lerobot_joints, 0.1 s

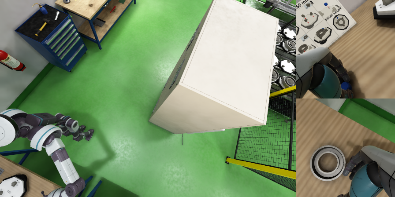R joints 75 61 -57 88 79 -82 116, 752 -408 145, 16 70 -69, 5 -71 -70, 50, tips 21 23 153, 30 93 155, 5 93 154. L joints 109 63 -124 105 45 -28 55, 692 331 22, 3 -2 -100, -96 29 -3, 21, tips 22 -38 153, 30 -78 154, 5 -80 154. Torso joints 522. Base. Camera -265 916 1769, -33 -3 -95, -39 92 11
{"right_j1.pos": 74.7, "right_j2.pos": 61.0, "right_j3.pos": -57.4, "right_j4.pos": 88.1, "right_j5.pos": 78.8, "right_j6.pos": -81.9, "right_j7.pos": 115.8, "right_grip.pos": 42, "right_thumb_x.pos": 21.4, "right_thumb_y.pos": 22.6, "right_thumb_z.pos": 153.4, "right_index_x.pos": 30.3, "right_index_y.pos": 93.3, "right_index_z.pos": 154.7, "right_middle_x.pos": 5.4, "right_middle_y.pos": 93.3, "right_middle_z.pos": 154.3, "left_j1.pos": 109.0, "left_j2.pos": 62.7, "left_j3.pos": -124.0, "left_j4.pos": 104.7, "left_j5.pos": 45.5, "left_j6.pos": -27.7, "left_j7.pos": 55.1, "left_grip.pos": 17, "left_thumb_x.pos": 22.2, "left_thumb_y.pos": -37.8, "left_thumb_z.pos": 153.0, "left_index_x.pos": 30.1, "left_index_y.pos": -78.0, "left_index_z.pos": 153.9, "left_middle_x.pos": 5.4, "left_middle_y.pos": -79.6, "left_middle_z.pos": 154.5, "t1.pos": 521.8, "forward.pos": 0.0, "left.pos": 0.0, "turn_left.pos": 0.0}

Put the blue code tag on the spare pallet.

{"right_j1.pos": 74.7, "right_j2.pos": 61.0, "right_j3.pos": -57.4, "right_j4.pos": 88.1, "right_j5.pos": 78.8, "right_j6.pos": -81.9, "right_j7.pos": 115.8, "right_grip.pos": 43, "right_thumb_x.pos": 21.4, "right_thumb_y.pos": 22.7, "right_thumb_z.pos": 153.4, "right_index_x.pos": 30.3, "right_index_y.pos": 93.4, "right_index_z.pos": 154.7, "right_middle_x.pos": 5.6, "right_middle_y.pos": 94.0, "right_middle_z.pos": 154.1, "left_j1.pos": 109.4, "left_j2.pos": 62.8, "left_j3.pos": -124.1, "left_j4.pos": 104.9, "left_j5.pos": 45.9, "left_j6.pos": -27.9, "left_j7.pos": 54.8, "left_grip.pos": 5, "left_thumb_x.pos": 22.5, "left_thumb_y.pos": -48.1, "left_thumb_z.pos": 150.3, "left_index_x.pos": 29.8, "left_index_y.pos": -72.6, "left_index_z.pos": 152.3, "left_middle_x.pos": 5.8, "left_middle_y.pos": -75.5, "left_middle_z.pos": 152.9, "t1.pos": 521.9, "forward.pos": 0.0, "left.pos": 0.0, "turn_left.pos": 0.0}
